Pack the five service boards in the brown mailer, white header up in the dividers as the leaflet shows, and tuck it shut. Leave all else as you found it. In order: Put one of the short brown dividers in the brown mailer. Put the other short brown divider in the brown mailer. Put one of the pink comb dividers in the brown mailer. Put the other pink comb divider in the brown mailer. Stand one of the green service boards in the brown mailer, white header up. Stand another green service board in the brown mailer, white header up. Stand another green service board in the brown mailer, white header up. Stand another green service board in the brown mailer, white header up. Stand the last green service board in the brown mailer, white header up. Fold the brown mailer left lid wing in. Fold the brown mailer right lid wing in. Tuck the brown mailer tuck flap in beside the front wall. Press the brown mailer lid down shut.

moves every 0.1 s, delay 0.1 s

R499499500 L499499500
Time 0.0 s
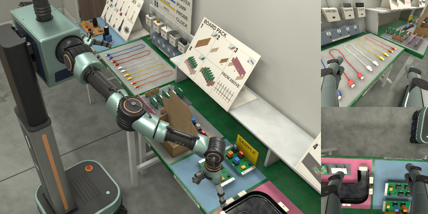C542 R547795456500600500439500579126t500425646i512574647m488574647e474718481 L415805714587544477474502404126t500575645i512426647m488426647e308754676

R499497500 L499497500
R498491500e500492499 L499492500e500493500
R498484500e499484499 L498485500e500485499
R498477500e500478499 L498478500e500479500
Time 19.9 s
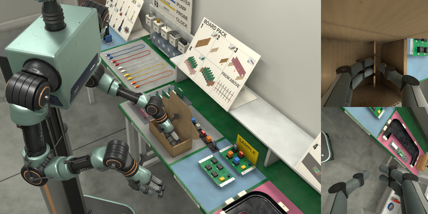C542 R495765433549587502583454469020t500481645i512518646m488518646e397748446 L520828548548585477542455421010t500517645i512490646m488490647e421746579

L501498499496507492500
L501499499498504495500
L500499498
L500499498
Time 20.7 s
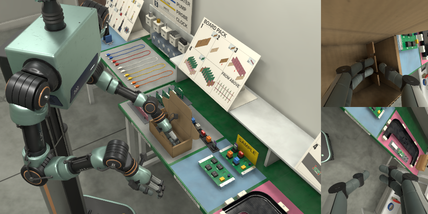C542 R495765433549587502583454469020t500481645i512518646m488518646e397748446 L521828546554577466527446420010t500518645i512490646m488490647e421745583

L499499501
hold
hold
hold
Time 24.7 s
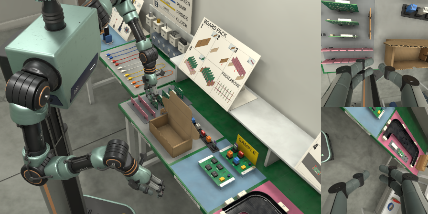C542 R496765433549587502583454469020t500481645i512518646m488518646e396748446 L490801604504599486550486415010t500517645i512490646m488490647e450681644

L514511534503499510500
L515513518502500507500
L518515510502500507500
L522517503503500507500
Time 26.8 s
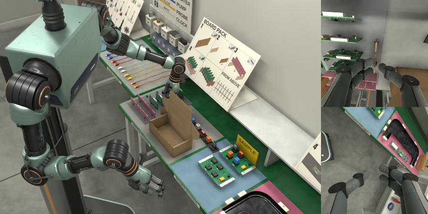C542 R495765433549587502583454469020t500481645i512518646m488518646e396748446 L510820614479598494553506416010t500517645i512490646m488490647e450730616

L499514499500501499500
L499514500
L498510500
L499505500
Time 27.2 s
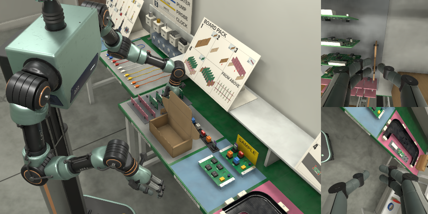C542 R496765433549587502583454469020t500481645i512518646m488518646e396748446 L510826614479598494553506415011t500515645i512487646m488487647e451732612

hold
L499500499
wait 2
Lt500497500i500504500m500504500
Lt500496500m500505500
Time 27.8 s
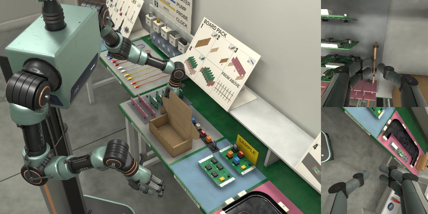C542 R495765433549587502583454469020t500481645i512518646m488518646e396748446 L510827614479598494553506415011t500515645i512487646m488486647e452733611

Li500505500m500505500
Lt500496500i500505500m500505500
Lt500496501i500505500m500505500
L499499500i500505500
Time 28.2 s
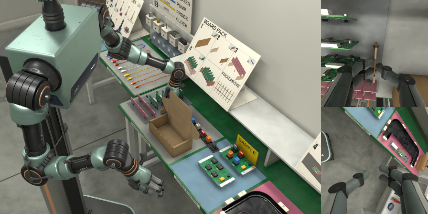C542 R495765433549587502583454469020t500481645i512518646m488518646e396748446 L510827614479598494553506415001t500511645i512492647m488492647e452733611

Lt500498499i500502499m500502499
Lt500493496i500505497m500506497
Lt500489493i500508495m500509495
Lt500489494i500509496
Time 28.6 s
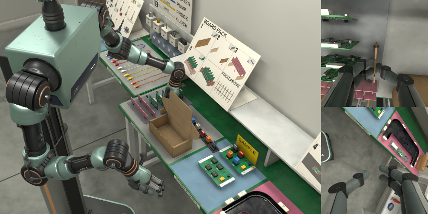C542 R495765433549587502583454469020t500481645i512518646m488518646e396748446 L510827614479598494553506415000t500509645i512493646m488493647e452733611

L499497499t500488494i500509496m500510495
L499490499m500510496
L499482500500501500500
L498473499500507500500
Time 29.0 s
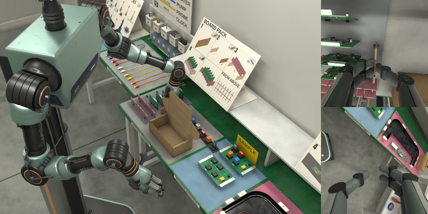C542 R496765433549587502583454469020t500481645i512518646m488518646e396748446 L510825614479598494553506415000t500509644i512494646m488494646e451732612

L496467499499515500500
L494465499499520500500
L494467499498523500500
L494468498498524501500
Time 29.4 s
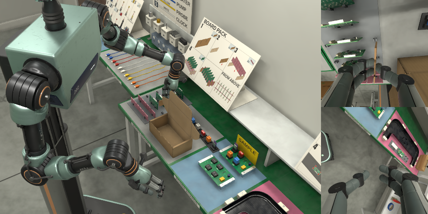C542 R495765433549587502583454469020t500481645i512518646m488518646e396748446 L509813614479598498536505407000t500509644i512494646m488494646e447727620

L495469498498524501500
L494471498499524501500
L493471498499524501500
L493473497498523501500
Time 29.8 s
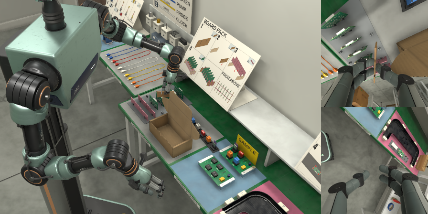C542 R496765433549587502583454469020t500481645i512518646m488518646e396748446 L507800613478598503500503400000t500509644i512494646m488494646e445719628

L492474497498523502500
L490476495498523502500
L489477494499524502500
L487478493499524502500
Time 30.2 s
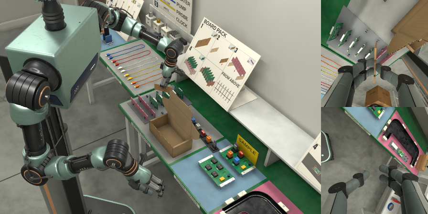C542 R495765433549587502583454469020t500481645i512518646m488518646e396748446 L503788612478597510462501408000t500509644i512494646m488494646e446708635

L485480491498523502500
L482484490498523502500
L481487489499523503500
L480490487499523503500
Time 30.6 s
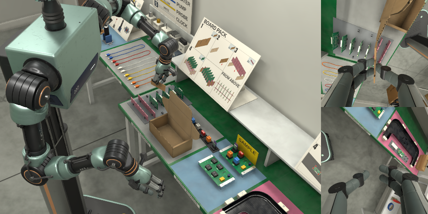C542 R496765433549587502583454469020t500481645i512518646m488518646e396748446 L497781608480597515432498427000t500509644i512494646m488494646e450692642

L479492486499524503500
L478496485499524504500
L479499484499523504500
L483503484500521503500
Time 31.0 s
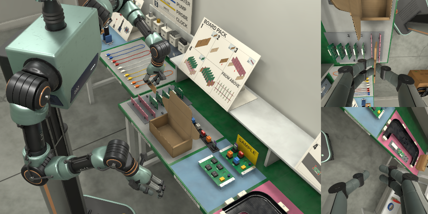C542 R496765433549587502583454469020t500481645i512518646m488518646e397748446 L488779602482596521411493455000t500509644i512494646m488494646e451687643

L486505485500520503500
L491507483500520503500
L496510483501520503500
L500512483501519504500
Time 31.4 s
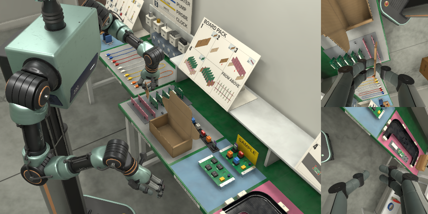C542 R495765433549587502583454469020t500481645i512518646m488518646e396748446 L484782596485595526402489484000t500509644i512494646m488494646e435710634

L504515483501521505500
L508517483501523505500
L511518484501523505500
L513518485502524505500
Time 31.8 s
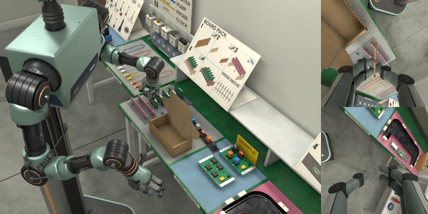C542 R495765433549587502583454469020t500481645i512518646m488518646e397748446 L486789589487594531403482514000t500509644i512494646m488494646e424734611

L514519485502524505500
L516519486502523506500
L517520487502524506500
L518522486502524506500
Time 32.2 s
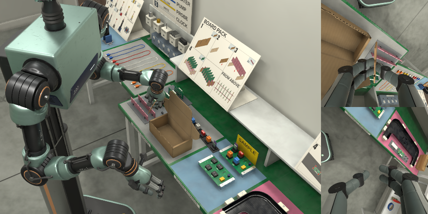C542 R495765433549587502583454469020t500481645i512518646m488518646e397748446 L492796584489593536413474542000t500509644i512494646m488494646e423744589

L519523485502523507500
L520526485502523507500
L518529486502522507500
L514532488503520506500
